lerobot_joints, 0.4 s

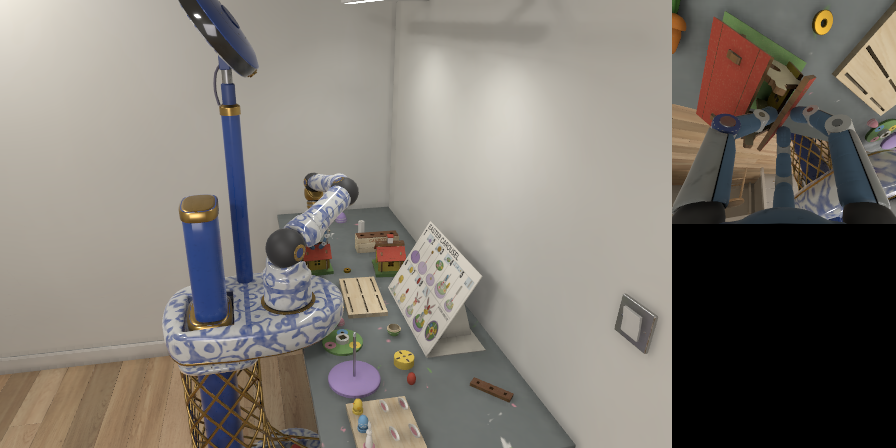R joints -42 76 70 69 -64 92 -164, 227 493 115, -2 -27 -96, -1 -96 27, 18, tips 0 -17 146, 15 9 146, -15 8 146. Torso joints 591. Base. Camera -54 -1261 953, 19 90 -39, 98 -20 -1
{"j1.pos": -41.7, "j2.pos": 76.3, "j3.pos": 69.7, "j4.pos": 68.9, "j5.pos": -64.3, "j6.pos": 91.5, "j7.pos": -164.3, "grip.pos": 13, "thumb_x.pos": 0.0, "thumb_y.pos": -17.2, "thumb_z.pos": 146.3, "index_x.pos": 14.8, "index_y.pos": 8.6, "index_z.pos": 146.5, "middle_x.pos": -15.2, "middle_y.pos": 8.3, "middle_z.pos": 146.4, "t1.pos": 591.5, "forward.pos": 0.0, "left.pos": 0.0, "turn_left.pos": 0.0}

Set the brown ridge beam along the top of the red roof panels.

{"j1.pos": -41.7, "j2.pos": 76.2, "j3.pos": 69.7, "j4.pos": 68.8, "j5.pos": -64.2, "j6.pos": 91.7, "j7.pos": -164.3, "grip.pos": 12, "thumb_x.pos": 0.0, "thumb_y.pos": -17.2, "thumb_z.pos": 146.5, "index_x.pos": 14.8, "index_y.pos": 8.4, "index_z.pos": 146.4, "middle_x.pos": -15.1, "middle_y.pos": 8.1, "middle_z.pos": 146.3, "t1.pos": 591.5, "forward.pos": -0.1, "left.pos": 0.1, "turn_left.pos": 0.0}
